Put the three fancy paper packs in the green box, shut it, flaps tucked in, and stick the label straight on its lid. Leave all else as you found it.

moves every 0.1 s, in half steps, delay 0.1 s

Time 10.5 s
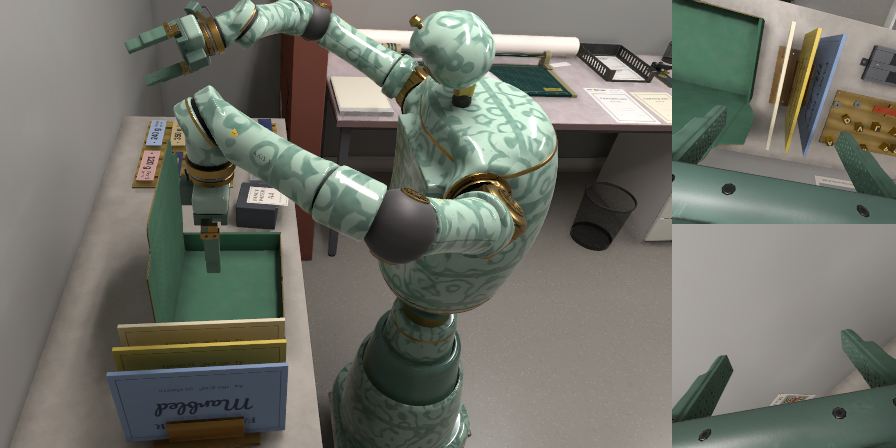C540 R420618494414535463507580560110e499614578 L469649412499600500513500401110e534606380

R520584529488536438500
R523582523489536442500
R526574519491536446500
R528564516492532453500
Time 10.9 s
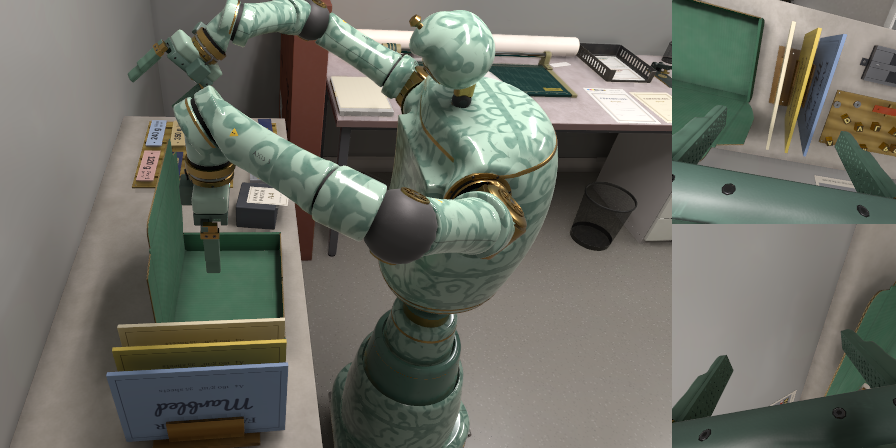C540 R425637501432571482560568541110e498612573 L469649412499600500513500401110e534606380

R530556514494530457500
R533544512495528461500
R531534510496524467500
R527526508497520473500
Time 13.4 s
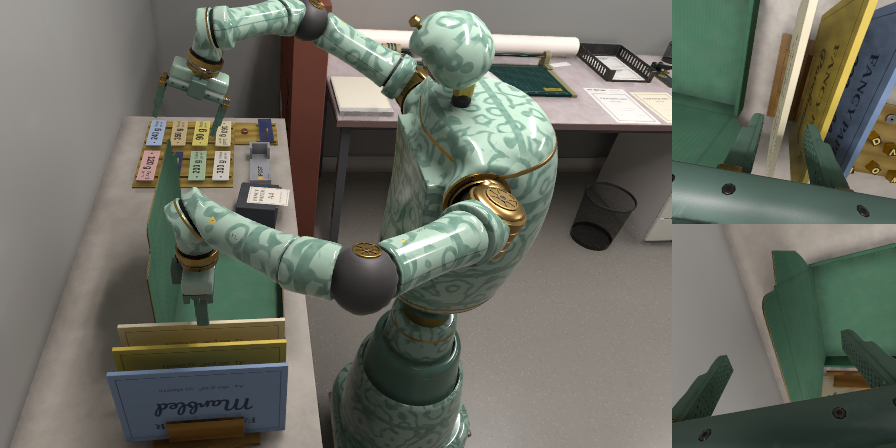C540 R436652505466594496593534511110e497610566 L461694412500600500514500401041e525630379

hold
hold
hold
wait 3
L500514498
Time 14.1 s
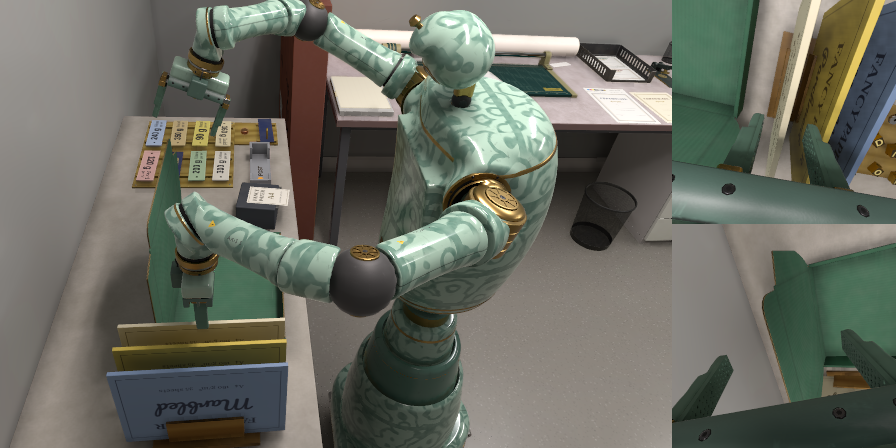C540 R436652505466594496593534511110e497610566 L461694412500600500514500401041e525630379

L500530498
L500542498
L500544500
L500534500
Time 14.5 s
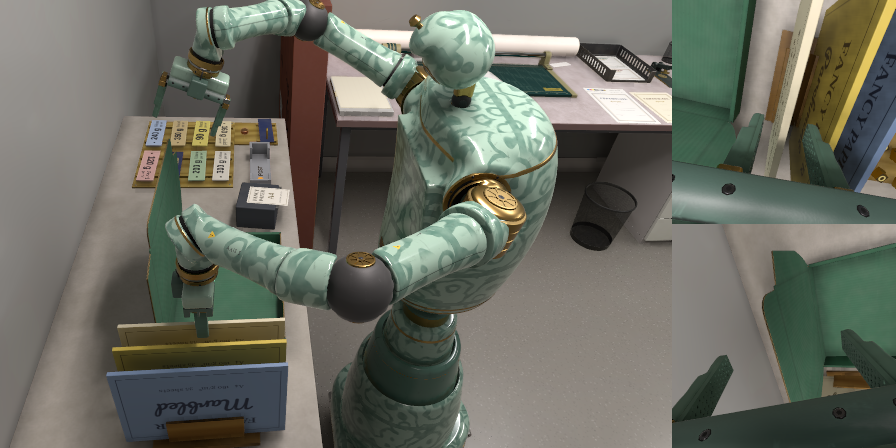C540 R436652505466594496593534511110e497610566 L461701412500600499514499401041e524633379

L502522500
L502510502
hold
hold
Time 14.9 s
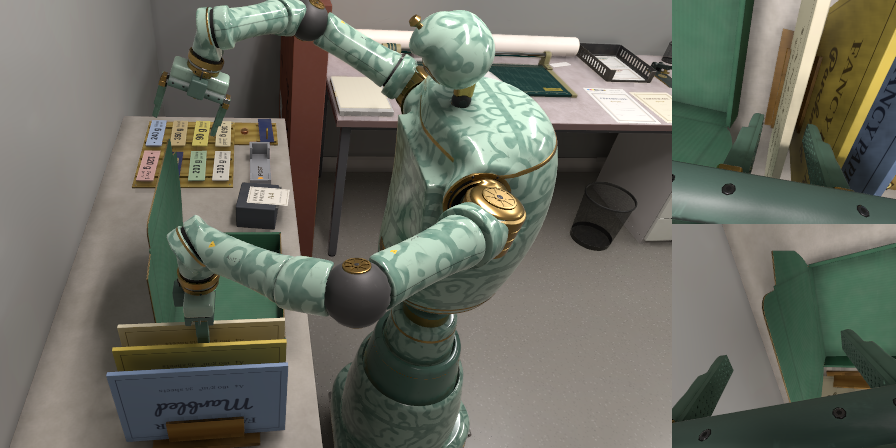C540 R436652505466594496593534511110e497610566 L461705412500600500514500401041e524636379

L500500500500500500460
hold
L502498500
hold
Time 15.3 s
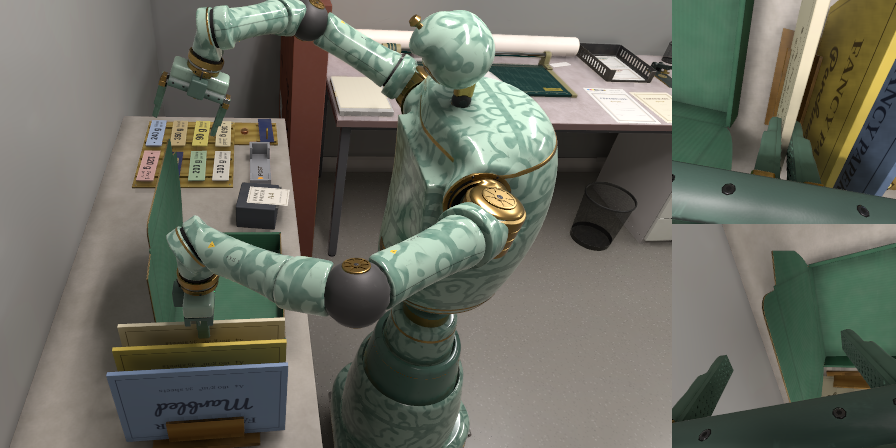C540 R436652505466594496593534511110e497610566 L461705412500600500514500401008e524636379

hold
hold
R482514500500500500472 L508476501
R462528497500500500460 L516450502
R448538493500500500460 L526424505500502500500
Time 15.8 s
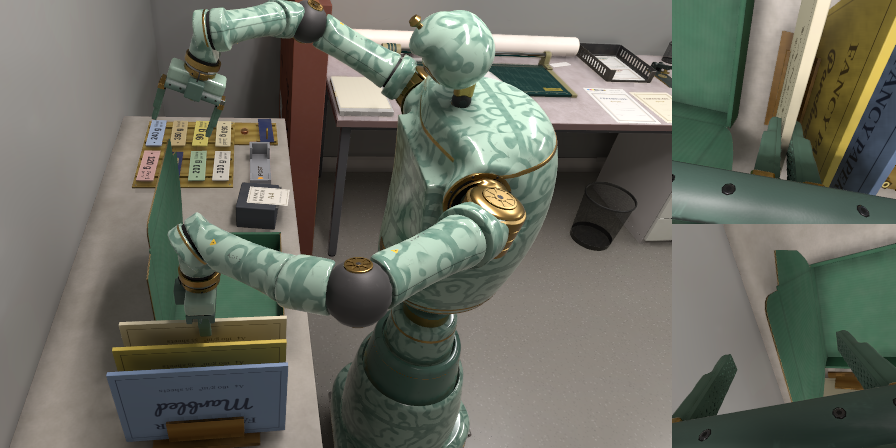C540 R432655505467594496593534511071e495613563 L463701412500600499514500401008e525633378

R444540493500500502469 L539410511500508500500
R462528495 L560424522500518500500
L576450532500528500500
L569472543500536502500
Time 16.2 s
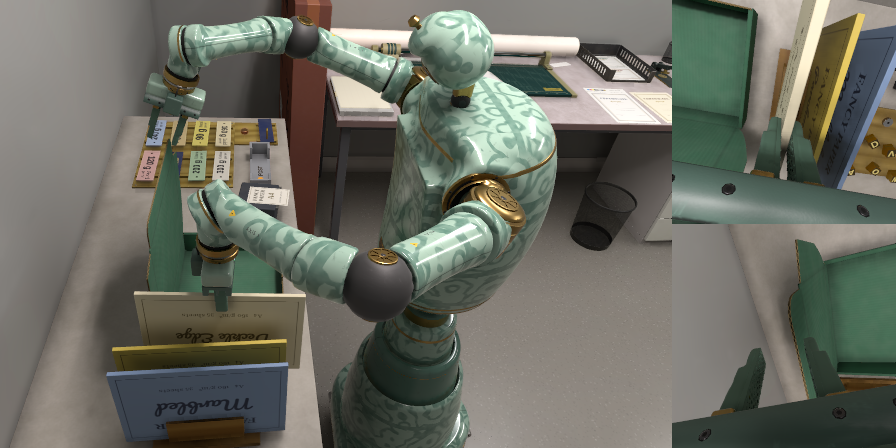C540 R424661504466594496593534511040e493618558 L472687415500600499506499400008e530627375

R502498502 L548484551499538504500
L523492555497540506500
L504494559495540507500
L500494561495538509500e472492529
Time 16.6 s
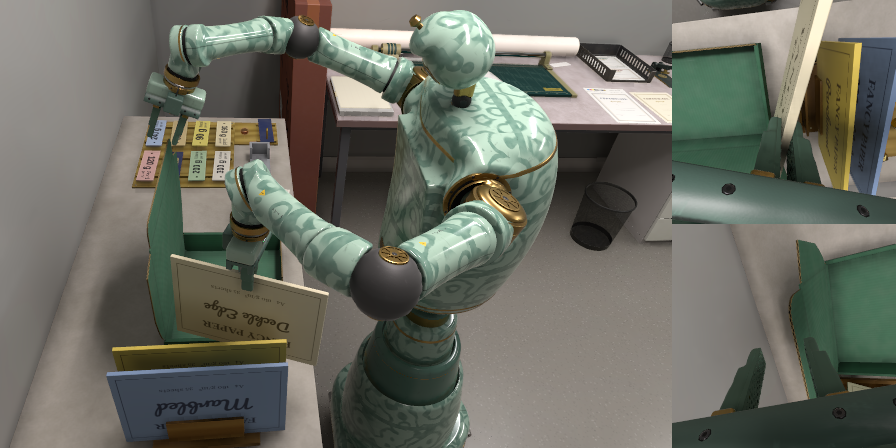C540 R424661504466594496593534511040e493618558 L480685426495600498477497403008e532625373

L500494559497536510500e474490529
L500494559497538510500
L498496558495538507500
L496498558495536509500
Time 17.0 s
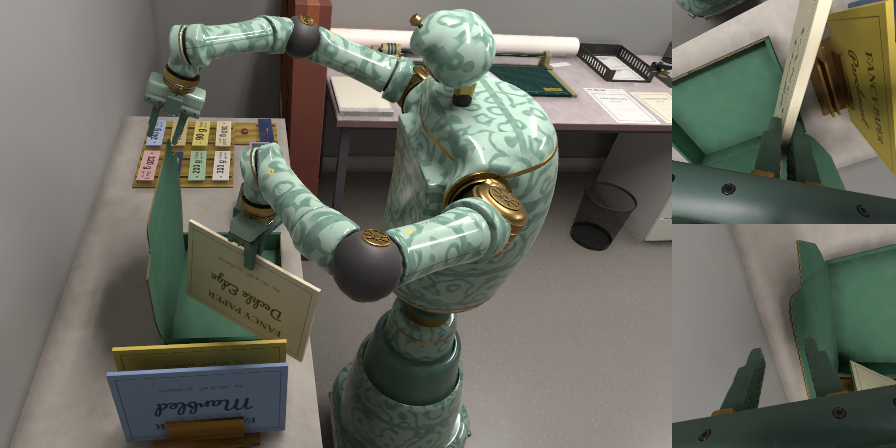C540 R424661504466594496593534511040e493618558 L479684439488599497451491413008e526623379

L492500558492536511500
L491502555492536511500
L489502553491534511500
L485504553490534513500
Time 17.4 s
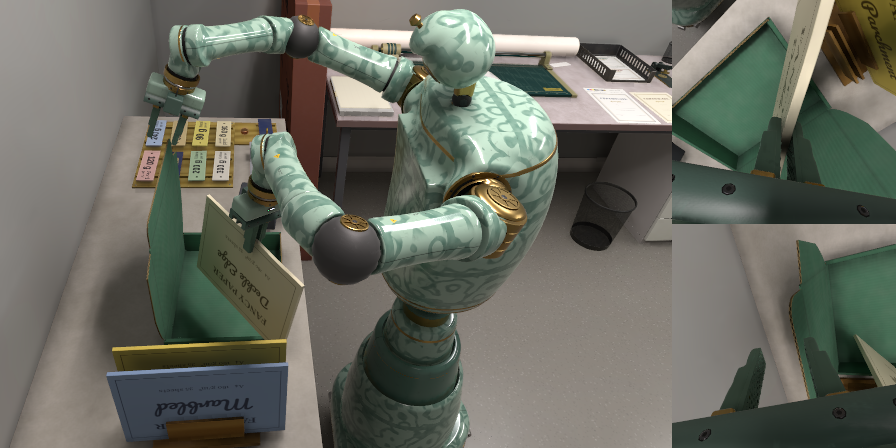C540 R424661504466594496593534511040e493618558 L477685451479598496431483430008e519624387

L481506552488534515500
L477510549488534515500
L475512549486534514500
L475512549486532516500
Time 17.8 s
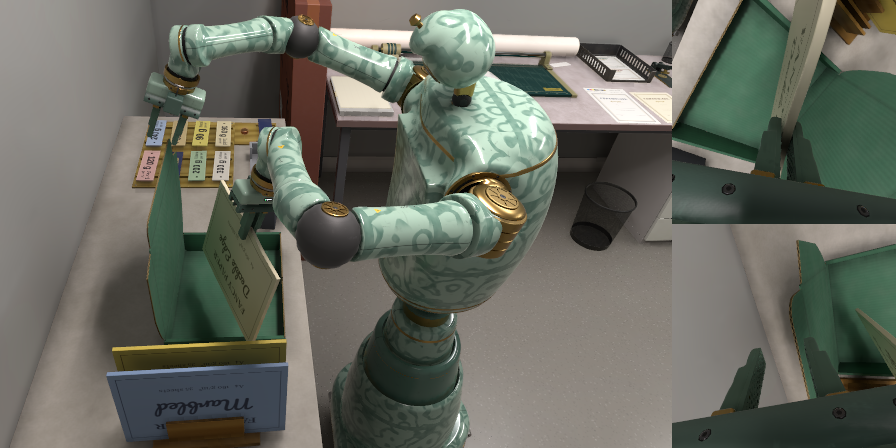C540 R424661504466594496593534511040e493618558 L471688464467594494417468455008e512627399

L475510551486532518500
L473512551486534516500
L476510547488532517500
L481508538490526513500
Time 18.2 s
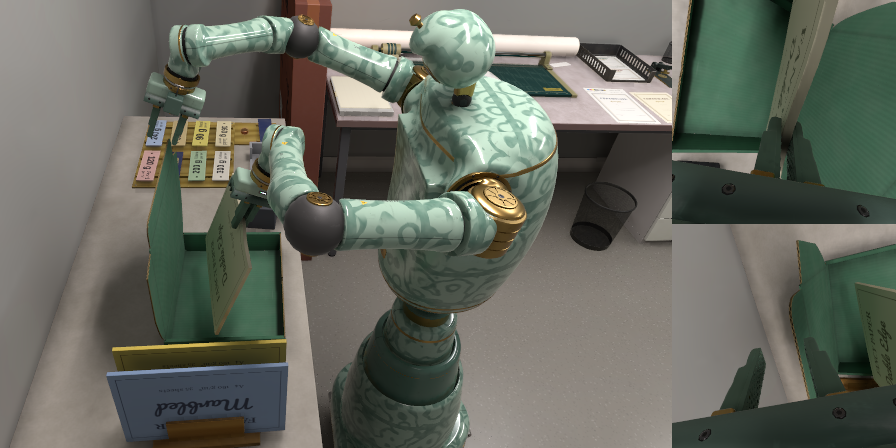C540 R424661504466594496593534511040e493618558 L466691473457590493413456477008e508630407

L486504528492518511500
L492502515495510507500
hold
hold
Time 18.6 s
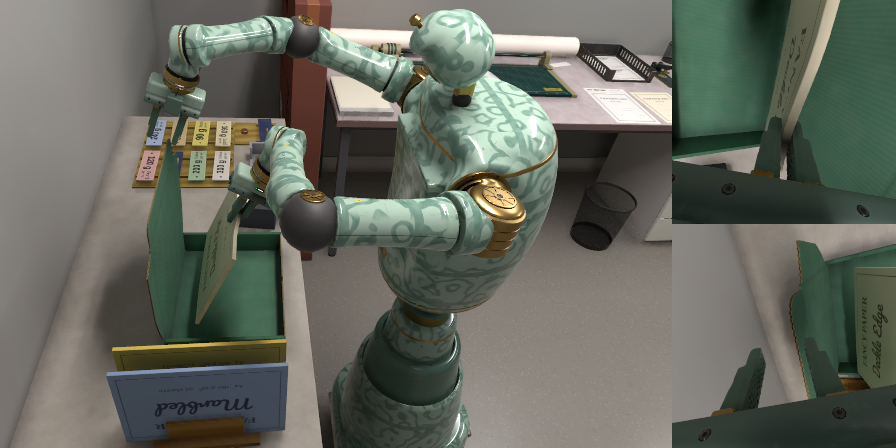C540 R424661504466594496593534511040e493618558 L463692479451587494414450490008e506633412

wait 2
R502498500
hold
R504496501
hold
R502498500
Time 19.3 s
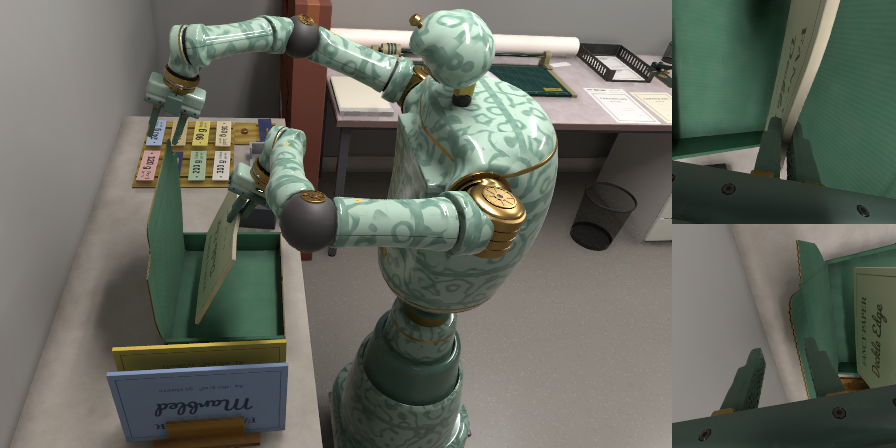C540 R424660504466594496593534511040e493618558 L463692478451587494414450490008e506633412

hold
L500498500
L496512499499500506500
L492528501499500510500
L486550500498498512500
L480566499498498516500
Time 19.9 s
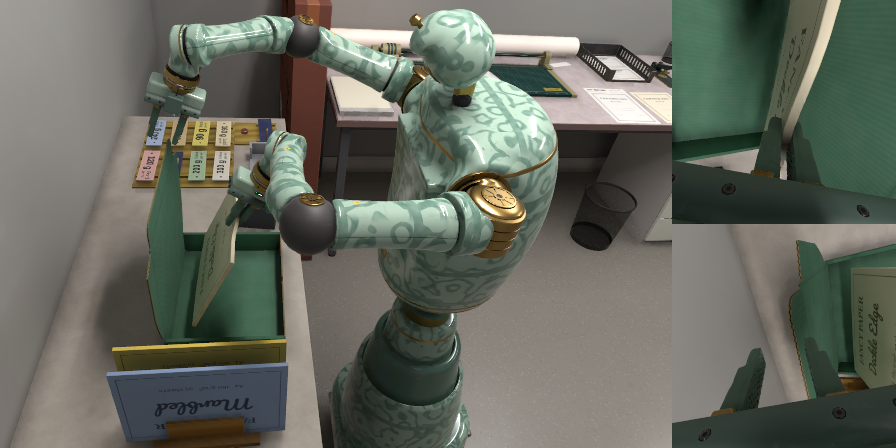C540 R424660504466594496593534511040e493618558 L462697478447584494416446490008e506638413

L480574499495498520500
L488576500495498520500
L512572502497500522500
L536568503497500524500
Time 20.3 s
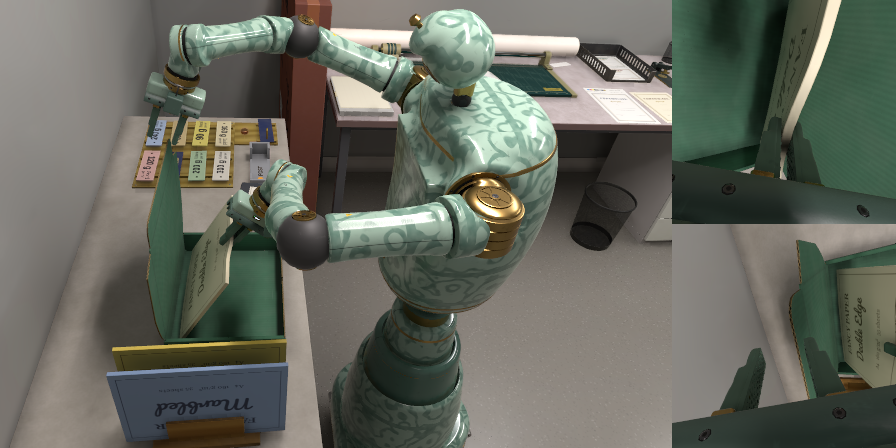C540 R424661504466594496593534511040e493618558 L458713478437577491424436491008e505650416

L550566503497500522500
L552564505497500520500
L544562504498500518500
L534558504498500514500
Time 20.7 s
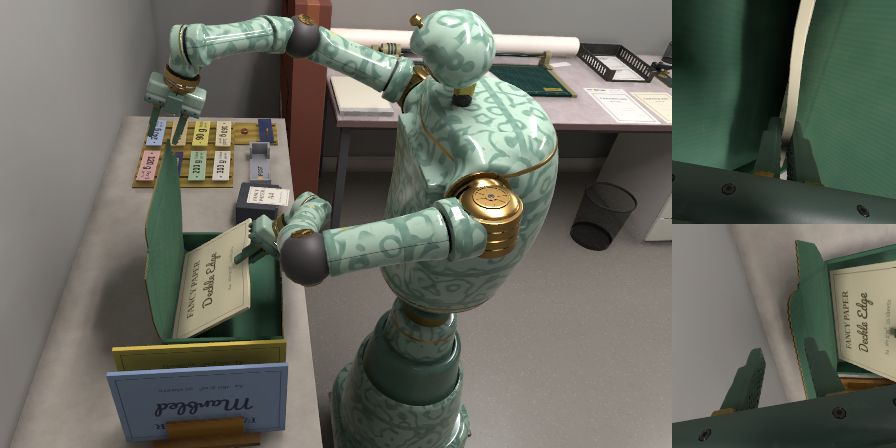C540 R424660504466594496593534511040e493618558 L468727479425565490436424492008e507663420

L524546503499500510500
L518532502499500506540
L512516502500500502540
L506504499500500500540
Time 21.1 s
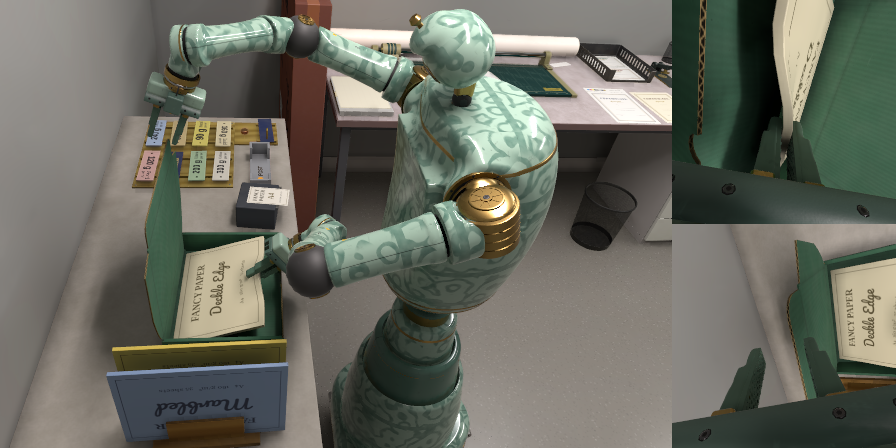C540 R424660504466594496593534511040e493618558 L472736480420559489441419493010e509670422

L502498498500500500519
hold
L500498500
L500500500500500498500
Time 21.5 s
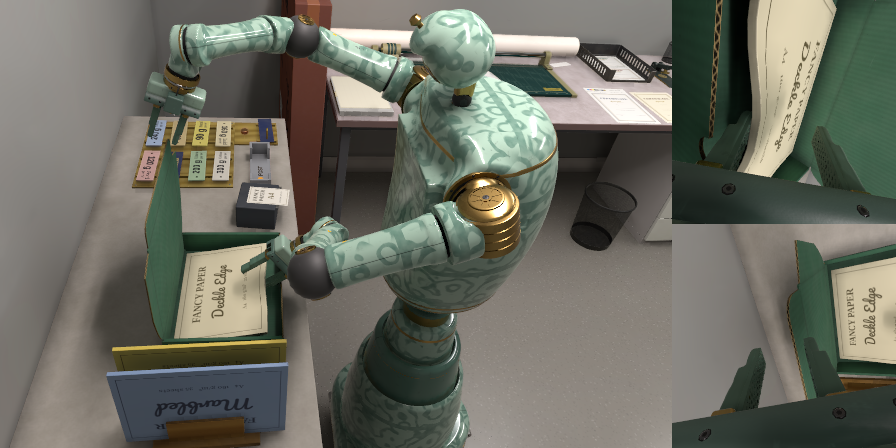C540 R424660504466594496593534511040e493618558 L473736480420559489442419493060e509670422

L500504500501500492500
L498512500502500486500e492484499
L498520498503500476500
L496524499504502468500
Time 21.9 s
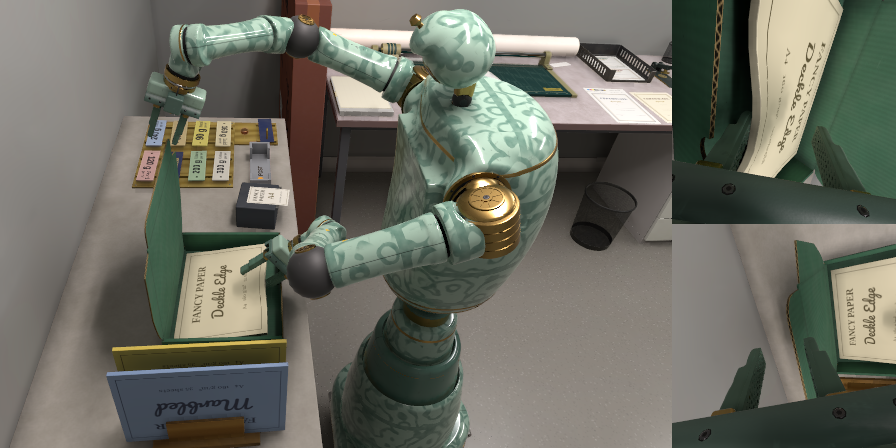C540 R424660504466594496593534511040e493618558 L472738480423563490437422492060e509669422

L498528500505502464500
L502528500505502462500
L508524501505500462500
L512518502505500464500
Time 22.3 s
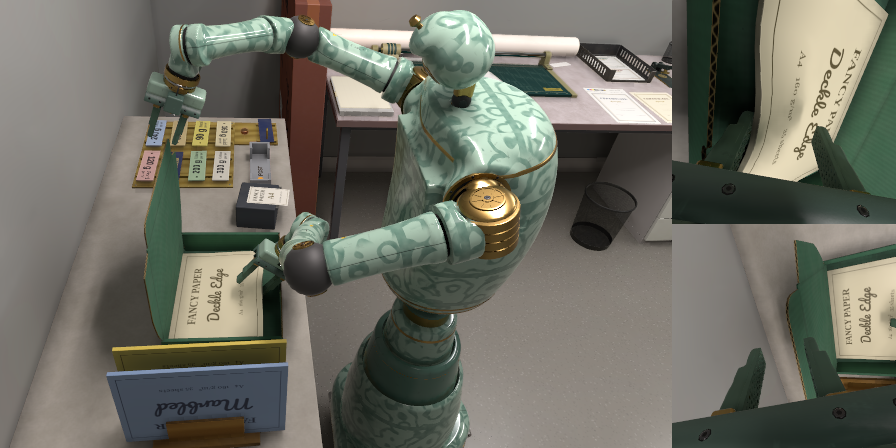C540 R424660504466594496593534511040e493618558 L472744480441581493420441491060e508666420

L514514502505500464500
L516508502505500464500
L514506502504500472500
L510504501503500480500
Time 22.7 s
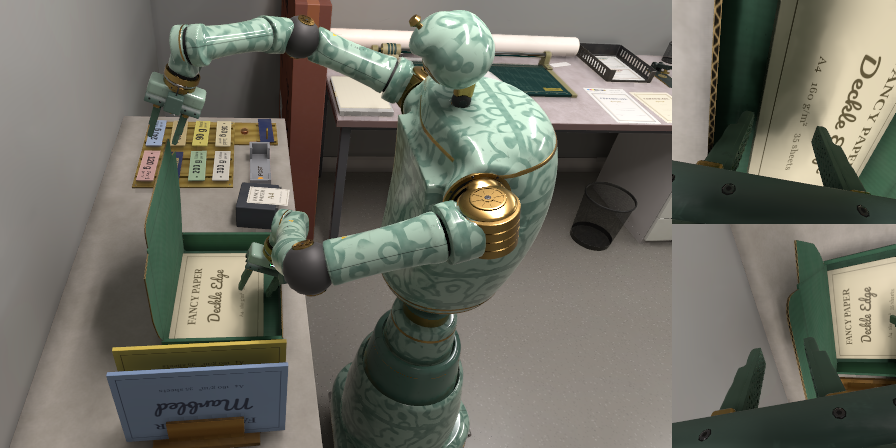C540 R424660504466594496593534511040e493618558 L475748480465594496407465489060e508664419

hold
L502500500501500496500
hold
hold
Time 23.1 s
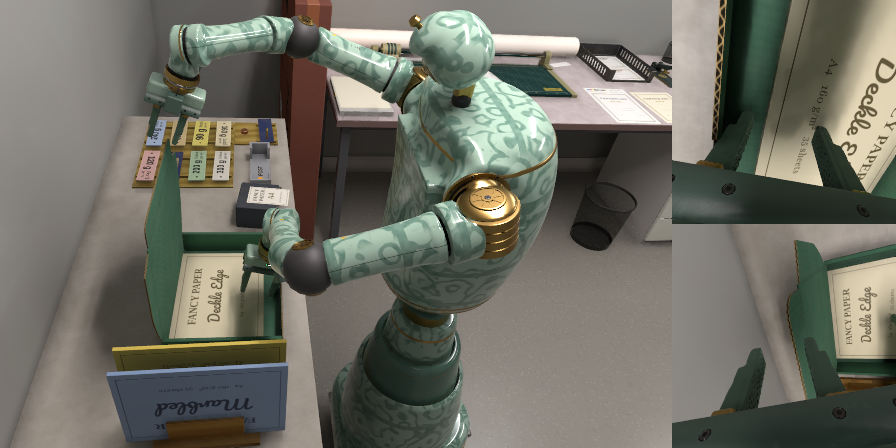C540 R424660504466594496593534511040e493618558 L476749480475597497404474488060e508664419

L508478501500496500500e494480499
L514454500502488500500e491464495
L519430496502480498500
L520418488503474496500
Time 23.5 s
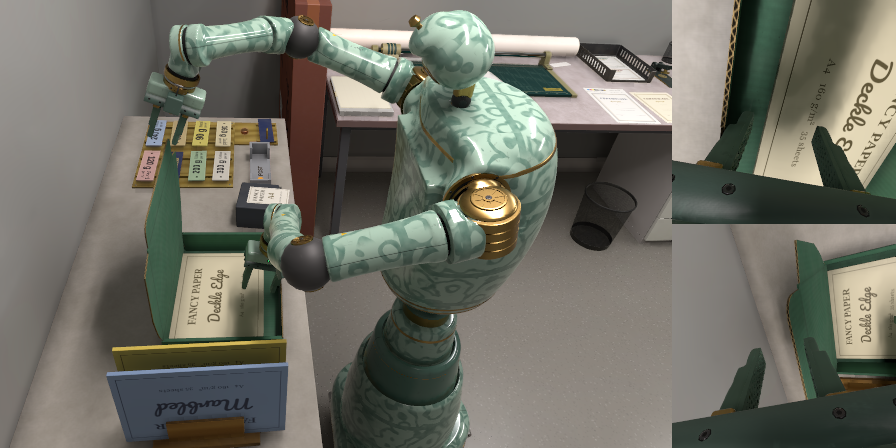C540 R424661504466594496593534511040e493618558 L478742480475597497405475482060e506658417

L512422471505468495500
L502436454505466495495
L493446443505464495500
L488450436504464497500
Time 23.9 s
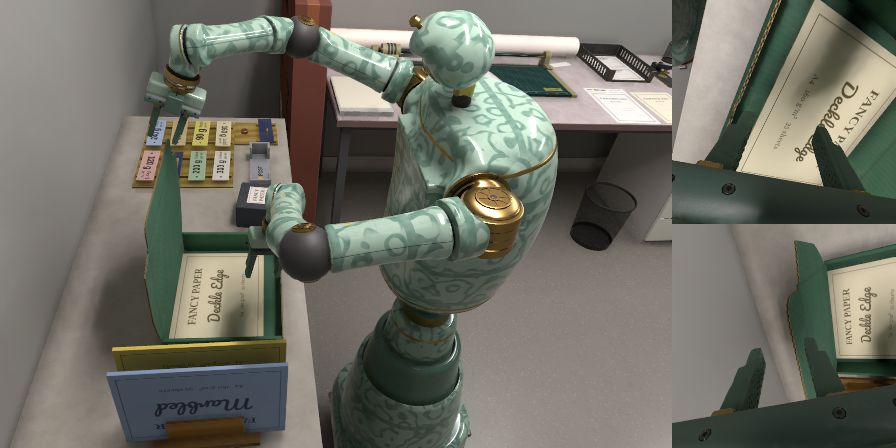C540 R424660504466594496593534511040e493618558 L479728475478597495410478463058e506649411

L489454432504464497500
L489454432505462495495
L488454434505462495500
L488454434503464494500
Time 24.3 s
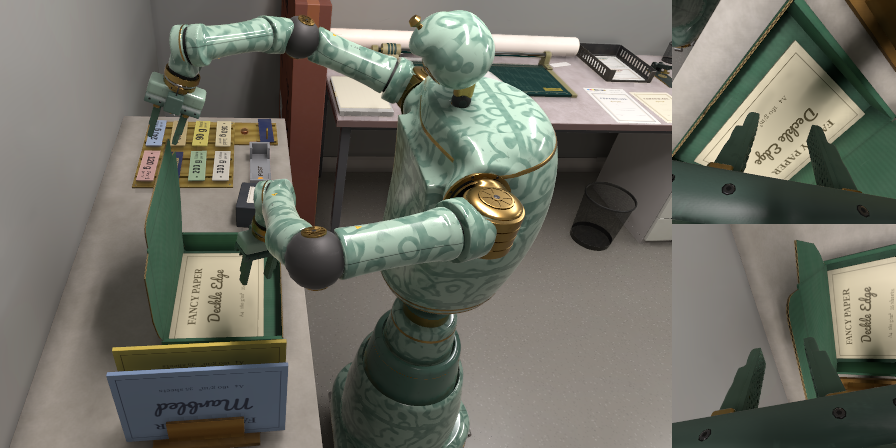C540 R424660504466594496593534511040e493618558 L477718461482598494423482439050e510641399

L488452434503464494500
L488452434505464495495
L488454436504464497500
L488454436504464497495
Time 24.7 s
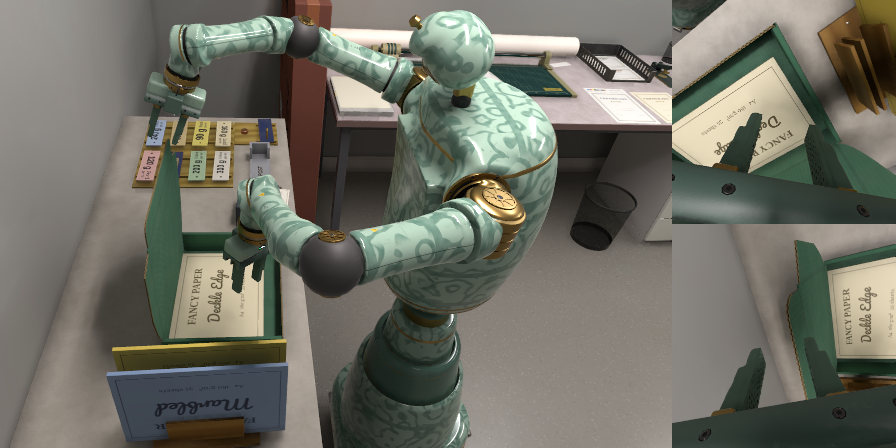C540 R424660504466594496593534511040e493618558 L474708446488599493442488420045e516634389

L486454434505464495500
L486456434505464495500
L485462431504464497500
L483468429504464497500
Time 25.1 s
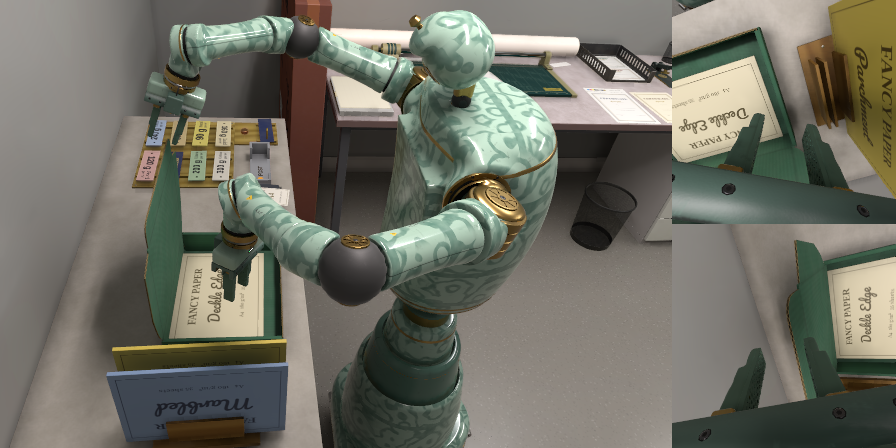C540 R424660504466594496593534511040e493618558 L471697430493600495468493405040e524627380

L480478423505464495500
L476486418505464495500
L473496416503464496500
L472500418503464496500
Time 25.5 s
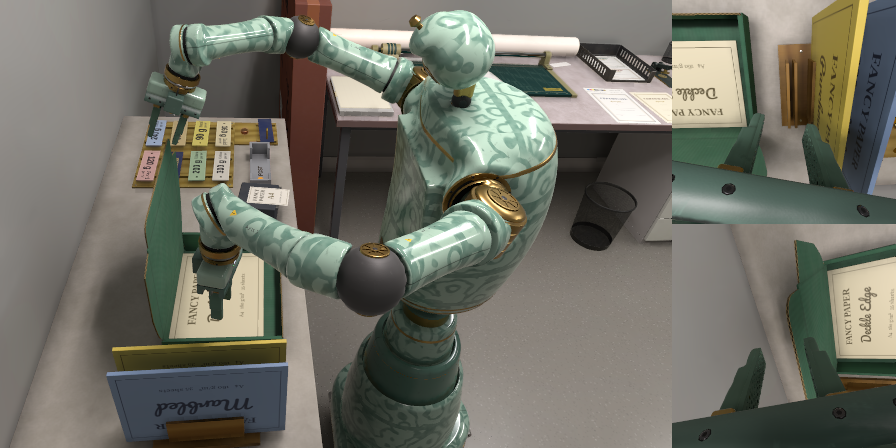C540 R424660504466594496593534511040e493618558 L467693413498600498494498400040e529627375

L479502433503472496500
L484502452502480498500
L493502475
L499500492
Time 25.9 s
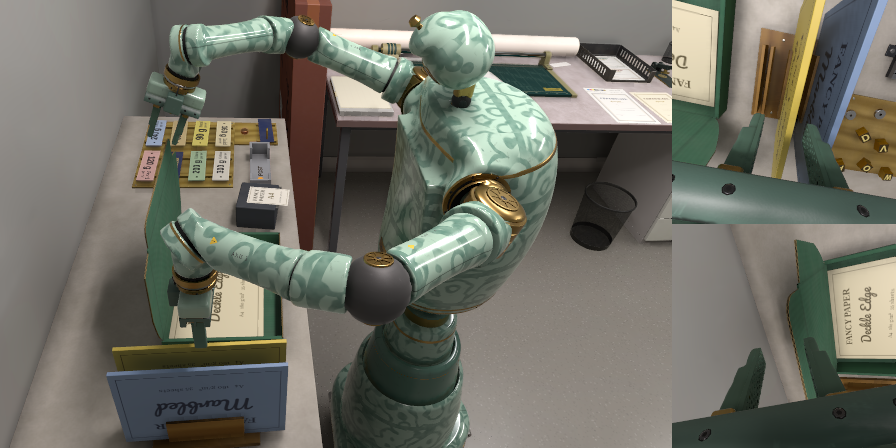C540 R424660504466594496593534511040e493618558 L462694400500600500514500401040e530629374

hold
hold
hold
L504514501500498500500
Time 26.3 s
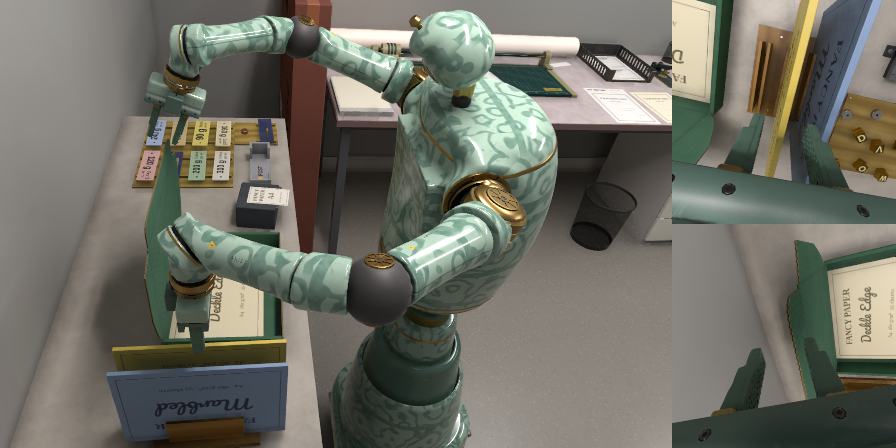C540 R424660504466594496593534511040e493618558 L462694399500600500513500401040e530629374

L504530501
L504542501
L502544500
L502536500
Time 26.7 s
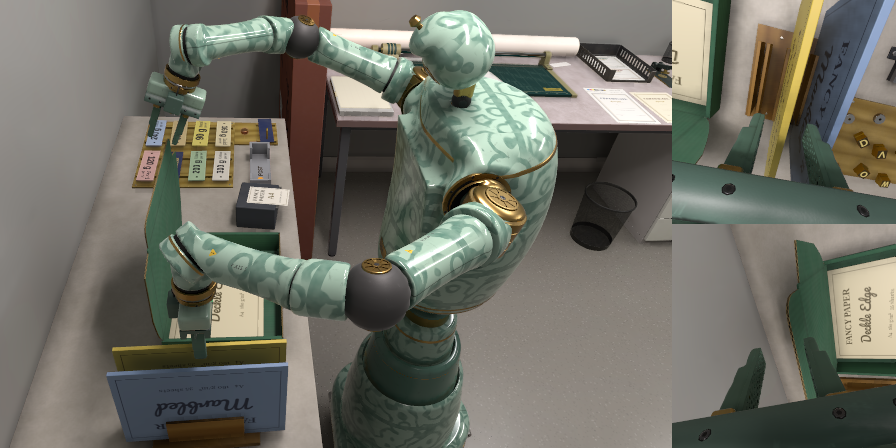C540 R424660504466594496593534511040e493618558 L463701400500600500514500401040e529633374

L502522500
L502510500
hold
hold
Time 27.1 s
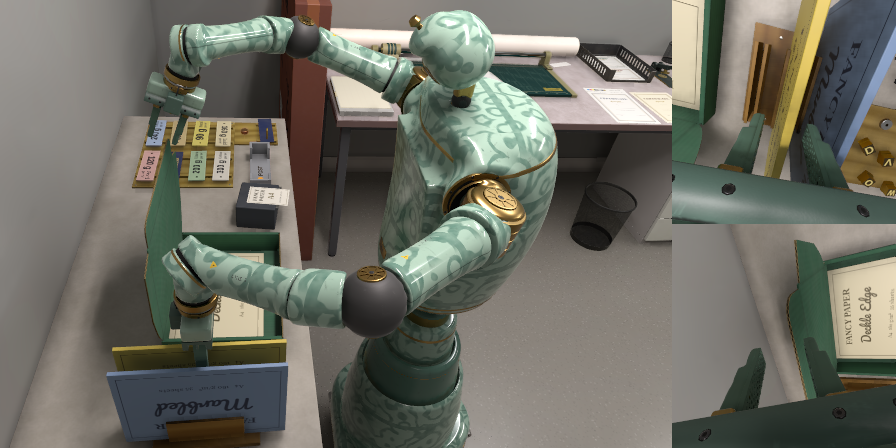C540 R424660504466594496593534511040e493618558 L463705399500600500514500401040e529634374

L500498500500500500460
hold
hold
hold
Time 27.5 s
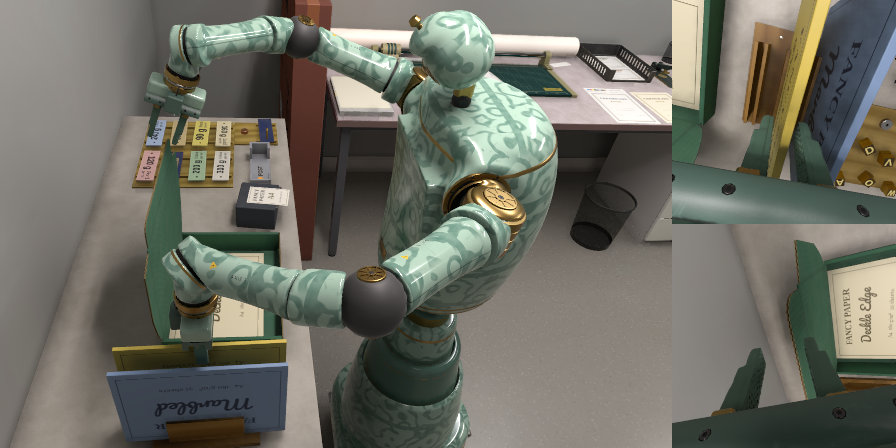C540 R424660504466594496593534511040e493618558 L463705399500600500514500401007e529634374

hold
hold
L508478501
L514456502
L524428505500502502500
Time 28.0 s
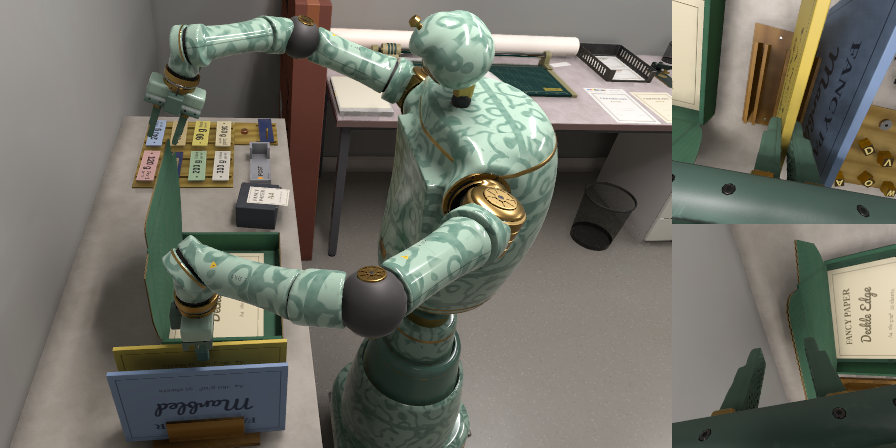C540 R424661504466594496593534511040e493618558 L463704399501600500514500401008e529634374

L533414510500506502500e530452486
L548424522500514500500
L560446536500524500500
L560468548500534500500
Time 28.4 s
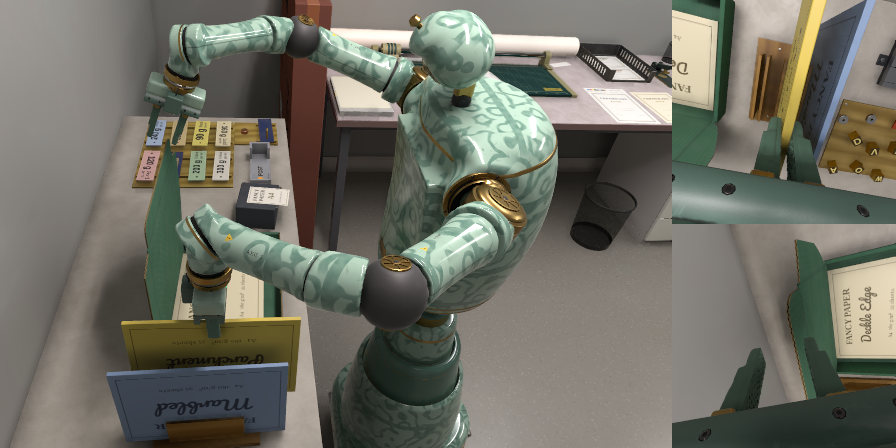C540 R424660504466594496593534511040e493618558 L472688403499600499508499400008e537624369

L547482555500536502500
L528492560497536504500
L510494566497536506500
L501494567497536508500
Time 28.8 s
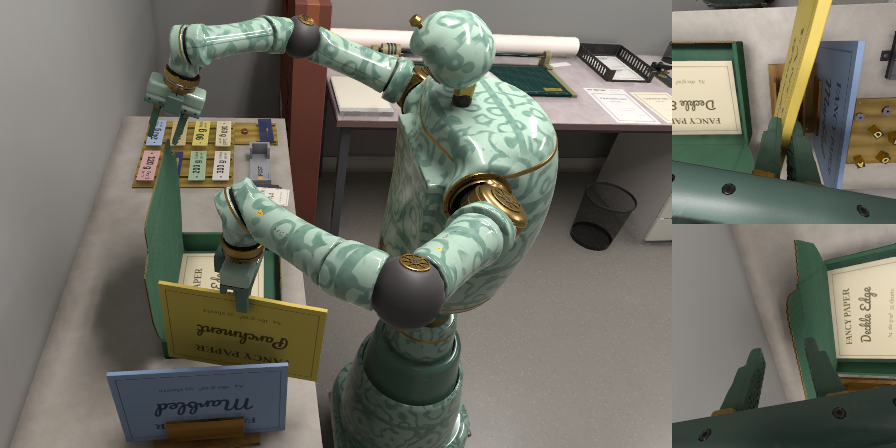C540 R424660504466594496593534511040e493618558 L480685413497600499485498401008e538623369

L499496566497536510500
L499496566497536510500
L500494564495534507500
L498496564495534507500
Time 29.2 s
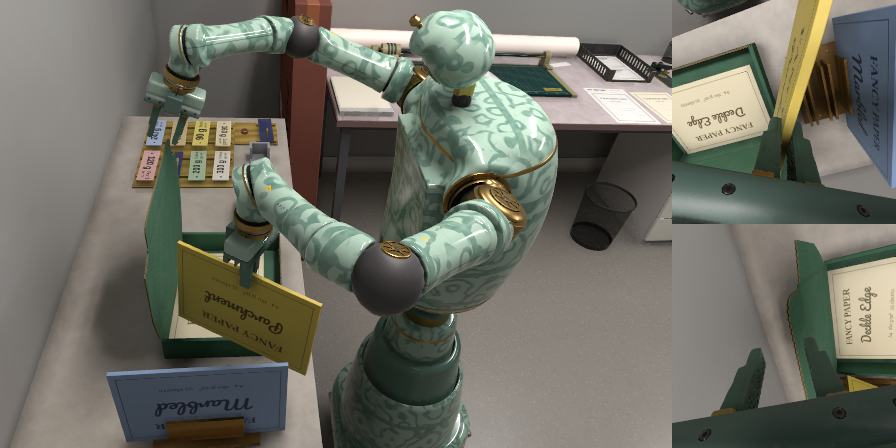C540 R424660504466594496593534511040e493618558 L479684429490599497456493410008e530622376

L496498564495534509500
L494498564495536509500
L492500561492534511500
L488502559491532511500
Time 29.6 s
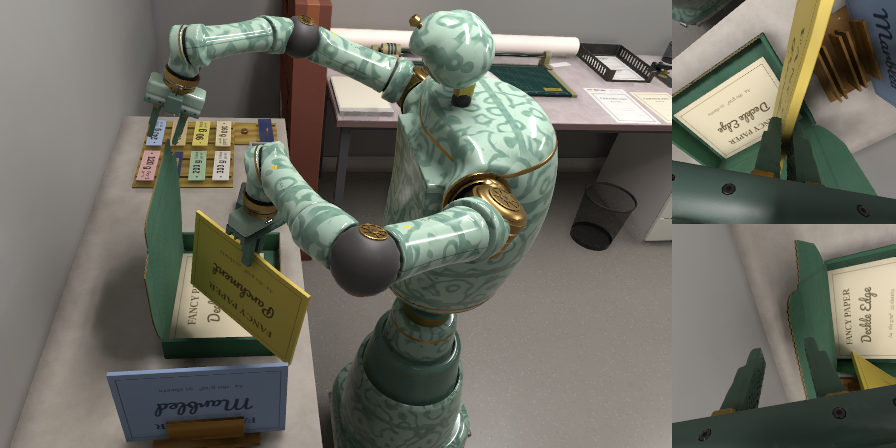C540 R424660504466594496593534511040e493618558 L478684441483599497438487423008e524622382

L486504559491532511500
L483506556490532513500
L481508554490532515500
L479508554488532515500
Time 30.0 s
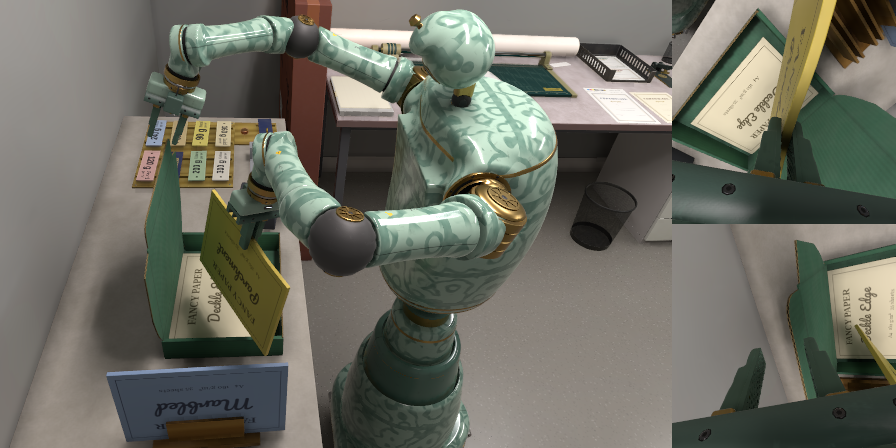C540 R424660504466594496593534511040e493618558 L474686454474596495423476441008e517623391

L477510553486532514500
L475510553486532516500
L475510553488530517500
L475510553488530517500
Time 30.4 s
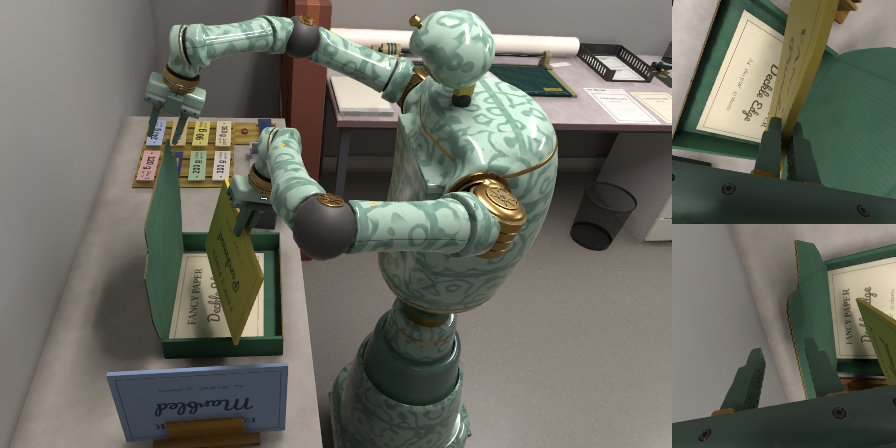C540 R424661504466594496593534511040e493618558 L468689467461592493414461467008e510627404

L475510551488530515500
L480508542490524513500
L486504528493516509500
L494500513497508506500
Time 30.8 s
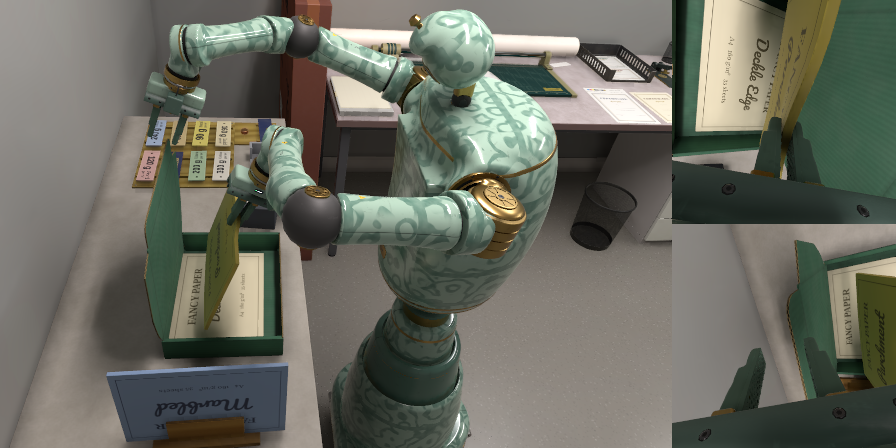C540 R424661504466594496593534511040e493618558 L463692477452588494413452487008e507630412

hold
L502496500500500502500
hold
L500498500
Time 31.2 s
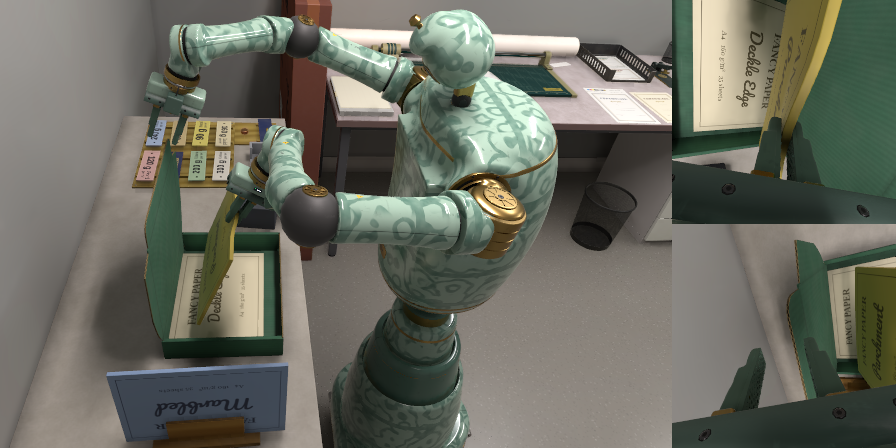C540 R424660504466594496593534511040e493618558 L463692478451587495414450490008e507631412

L494512499499500506500
L488528498499500510500
L480550499498500516500
L474566499497500520500
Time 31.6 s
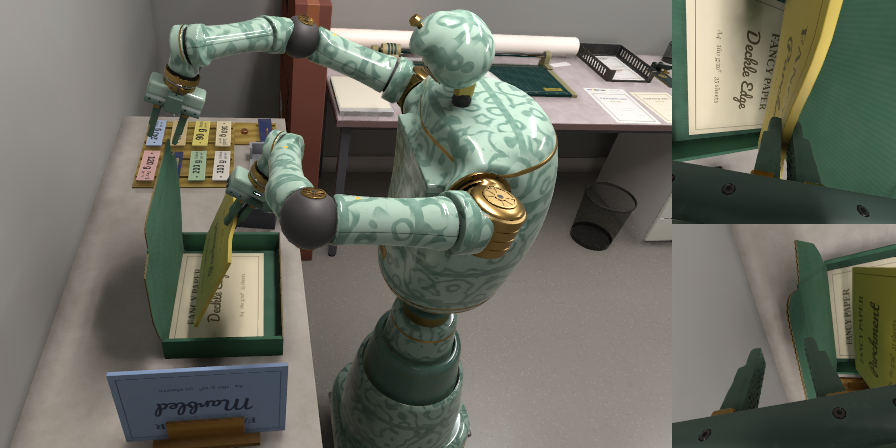C540 R424660504466594496593534511040e493618558 L461695478448585494415448490008e506633413

L478572501497498522500
L492572501495498522500
L522568503497500522500
L550566504497500522500
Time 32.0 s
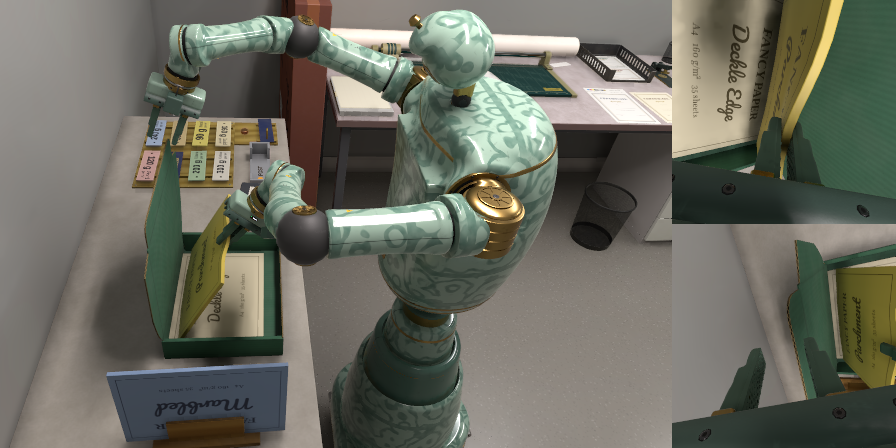C540 R424661504466594496593534511040e493618558 L457712478435575491425434491008e505647416

L558566506497500520500
L550562504498500518500
L540562503498500516500e507554523
L532560502498500514500e509550523
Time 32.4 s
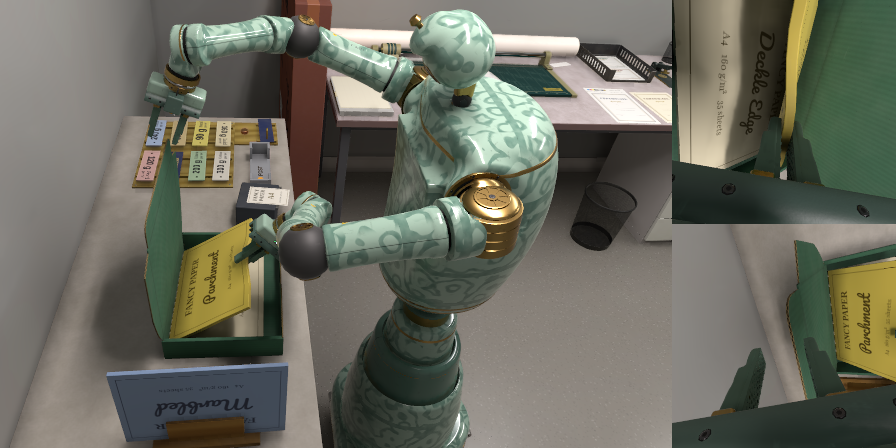C540 R424660504466594496593534511040e493618558 L467725479425566490435425493008e506657420

L526548501499500510500
L518532500499500506540
L510516501500500502540
L504504501500500500535
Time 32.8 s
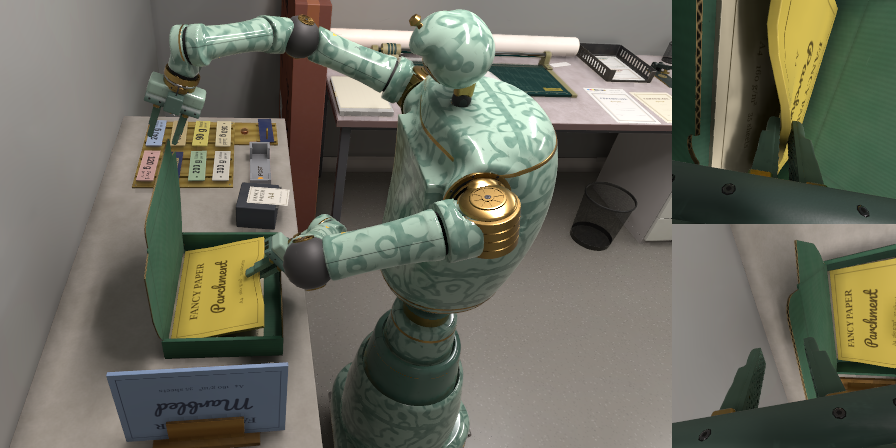C540 R424660504466594496593534511040e493618558 L472735480420559490441419493025e508666423

hold
L502498500
hold
hold
L500504500501500494500
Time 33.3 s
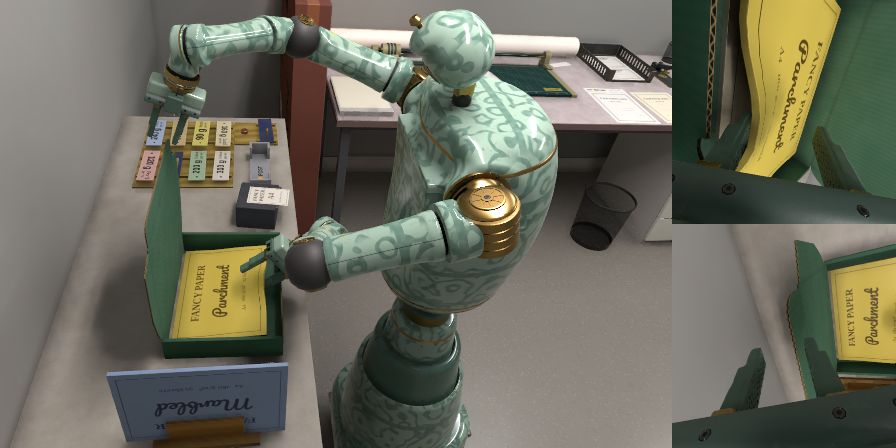C540 R424660504466594496593534511040e493618558 L472736480420559490441419493061e508667424

L496510499502500486500
R502502500 L494518497503500476500
R500506500 L496526497504502470500
R500516500 L498526500504502466500e493478489
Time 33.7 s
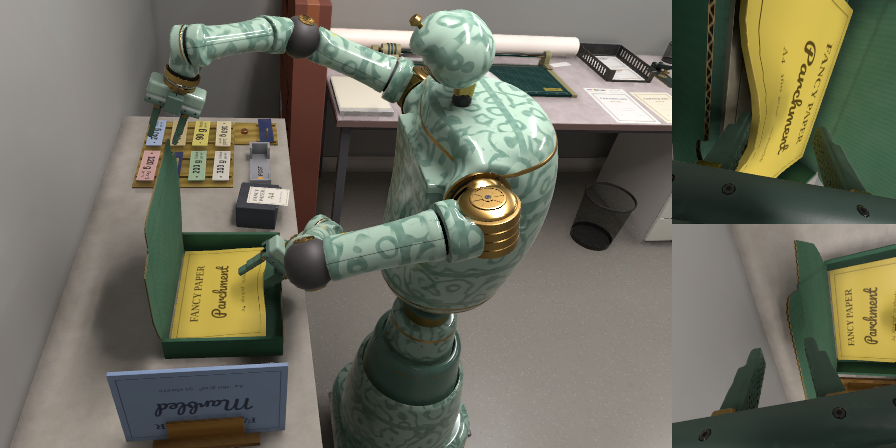C540 R424661504466594496593534511040e493618558 L472739480426567491434426492061e507665422

R502528500 L502522500505500464500e495480491
R502542500 L508516501504500466500e497482492
R500546500 L514510502504500466500
R500542500500502500500 L516508502504500466500
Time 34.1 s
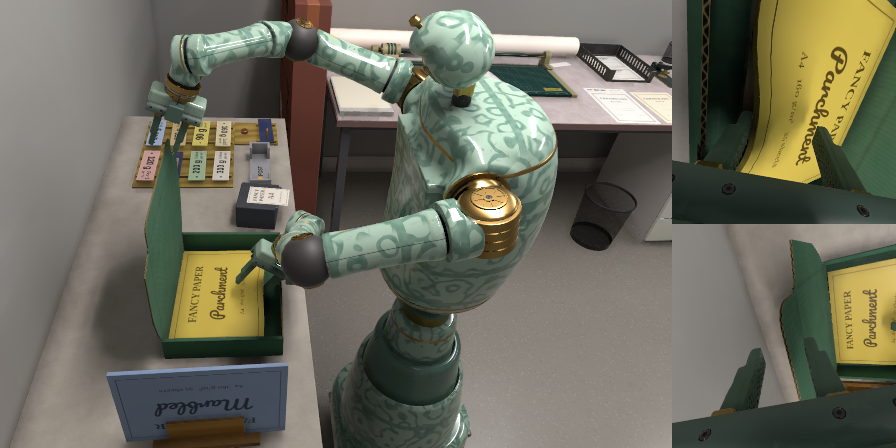C540 R424667504466594496593534511040e492620559 L472744479445583494417445491061e507661421

R500532500 L514506502504500466500
R502518500 L510506501503500474500
L508504501502500482500
R502498500 L506502499501500490500
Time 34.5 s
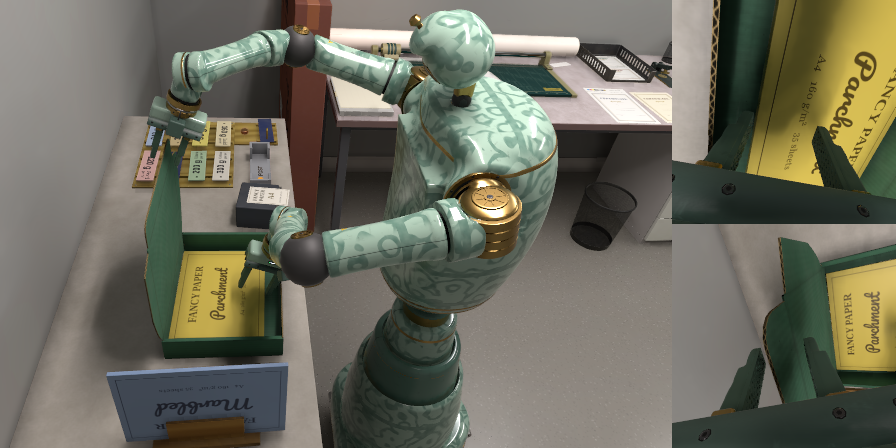C540 R424674504466594496593534511040e491624560 L474746480466594496407466489060e506660419

hold
hold
hold
R504500501499500508487 L508478501500494500500
